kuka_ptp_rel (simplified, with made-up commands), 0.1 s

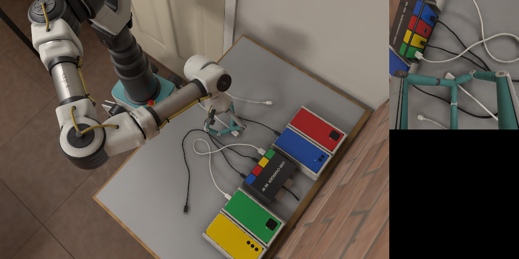R joints 98 43 -99 111 -120 78 84, 597 -135 -6, 46 -9 -88, -87 16 -47, 0, tips 0 -3 163, 7 3 167, -6 3 167. Torso joints 264. Camera 718 -478 955, -24 28 -93, 85 52 -6

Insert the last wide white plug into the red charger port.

PTP_REL {A1 0.30, A2 0.14, A3 0.27, A4 -0.13, A5 0.44, A6 0.19, A7 -0.44}
